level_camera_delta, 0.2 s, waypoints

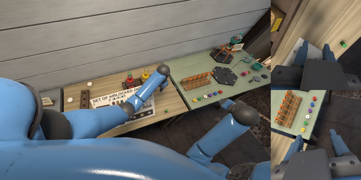R 515 571 235, 46 74 48, 71 1 -70, 68. L 180 717 438, 8 99 8, 68 0 -73, 38. Base. Camera 887, 0 86 51, 100 0 0

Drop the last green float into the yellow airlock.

R500500500500500500501 L549555426494516506500 B501500500
